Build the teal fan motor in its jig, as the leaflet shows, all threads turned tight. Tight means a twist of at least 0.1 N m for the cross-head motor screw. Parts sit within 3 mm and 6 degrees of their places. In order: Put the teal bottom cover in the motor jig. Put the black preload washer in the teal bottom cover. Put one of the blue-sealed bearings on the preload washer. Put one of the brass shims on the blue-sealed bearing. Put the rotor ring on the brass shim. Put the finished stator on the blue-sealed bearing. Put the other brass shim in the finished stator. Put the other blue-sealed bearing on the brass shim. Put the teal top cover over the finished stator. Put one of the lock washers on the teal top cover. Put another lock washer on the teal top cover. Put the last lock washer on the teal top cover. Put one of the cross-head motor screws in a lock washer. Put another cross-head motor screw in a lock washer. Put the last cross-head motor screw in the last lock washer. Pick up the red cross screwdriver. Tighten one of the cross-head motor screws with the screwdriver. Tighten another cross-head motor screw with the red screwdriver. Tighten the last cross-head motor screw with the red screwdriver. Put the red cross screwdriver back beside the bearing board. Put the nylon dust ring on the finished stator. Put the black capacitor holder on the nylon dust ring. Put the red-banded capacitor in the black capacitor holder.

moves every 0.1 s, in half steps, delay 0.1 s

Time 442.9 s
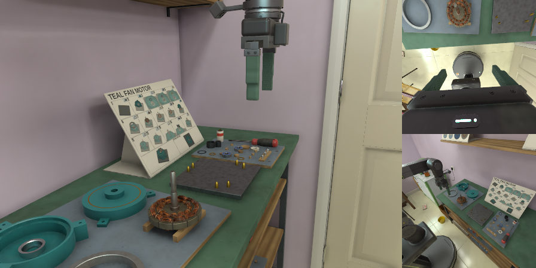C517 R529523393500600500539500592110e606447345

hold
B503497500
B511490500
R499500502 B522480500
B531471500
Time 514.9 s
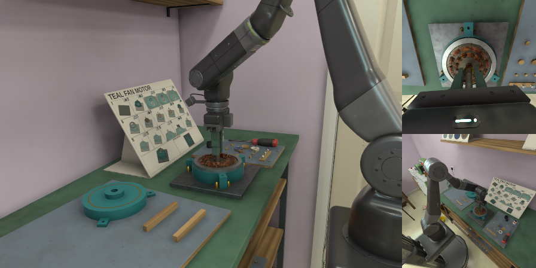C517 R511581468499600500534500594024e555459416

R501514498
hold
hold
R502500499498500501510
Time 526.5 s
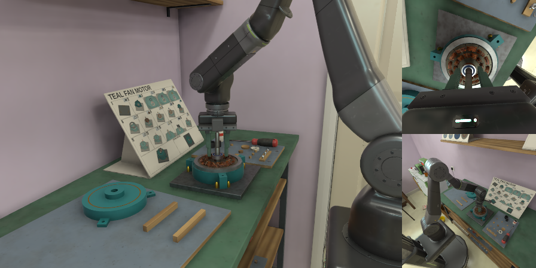C517 R512581468499600500600501496041e555459416

R499414496
R494402494500500500521
R476412482
R453436470
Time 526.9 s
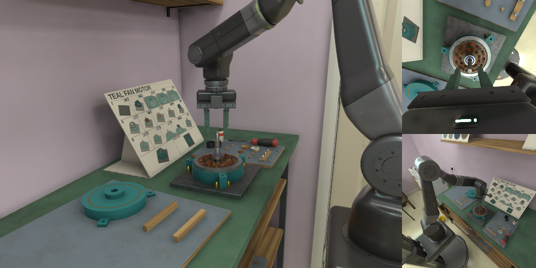C517 R511562467499600501600501496044e562454410

R430470455
R412500443
R403520438
R404528439500498500500
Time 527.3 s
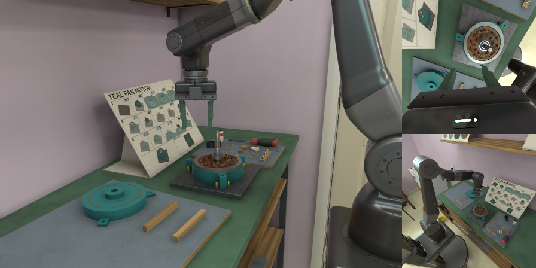C517 R494558457500600501600500496062e559455406

R407532441
R407536441
R407538441
R408536440
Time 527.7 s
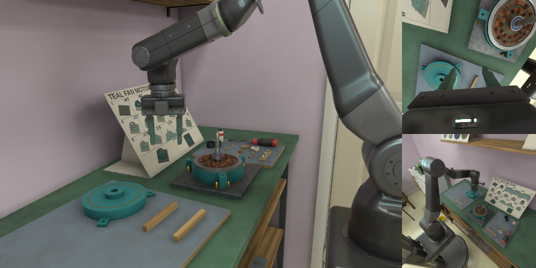C517 R474565444500600501600500497062e545460404

R408536440
R409536442
R415540447
R428542455
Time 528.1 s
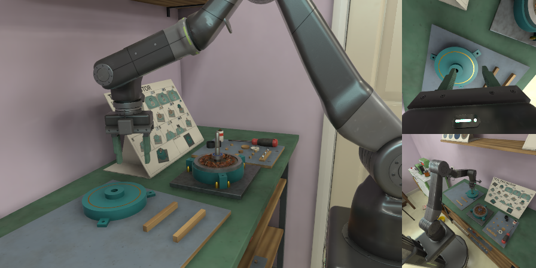C517 R456572433500600501600500496062e530469400

R451544469
R474540483
R489528493
R498514499
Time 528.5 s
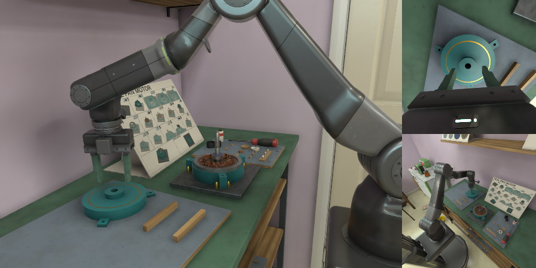C517 R444582426500600501600500496062e520477397

R502506499
hold
hold
hold
hold
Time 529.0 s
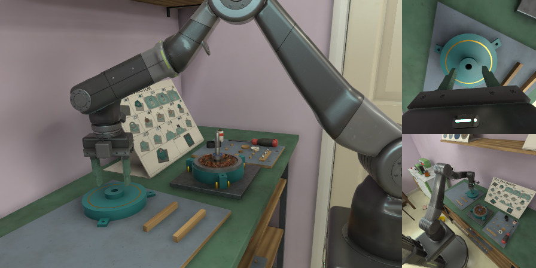C517 R444584425500600501600500497062e519478397

R502498501
R503498503
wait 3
R502504501500498500500
R502510501
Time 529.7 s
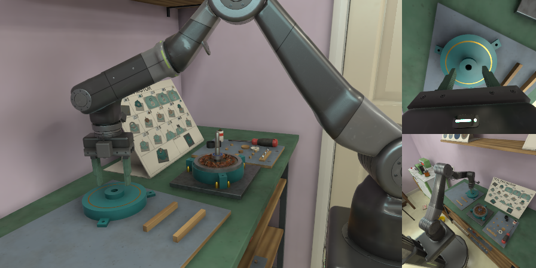C517 R444584426500600501600500497062e519478397

R501518502
R501522502
R502524501
R502520501
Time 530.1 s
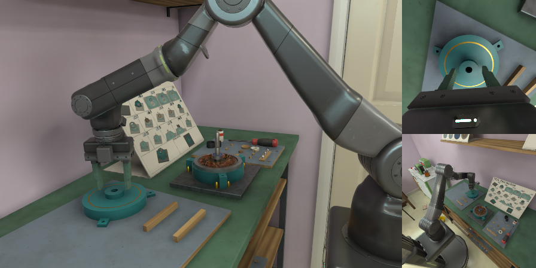C517 R444587426500600501600500497062e518480398

R502512499
R502506499
hold
hold
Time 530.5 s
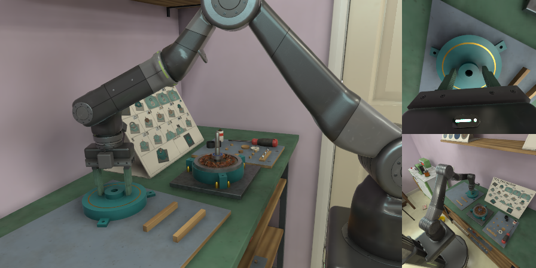C517 R444591426500600501600500497062e516481398

R502498499500500500460
R502498499500500500460
R502498499500500500460
hold
R502498501
R502498501500500500460
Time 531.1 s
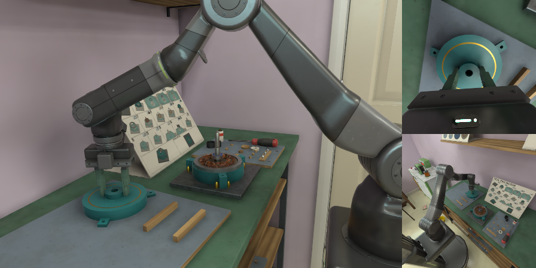C517 R444591426500600501600500497049e516482398

R502498501500500500490
R502498501500500500490
R502498499500500500490
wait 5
R502492501
R502482501
R505462503
R512442505
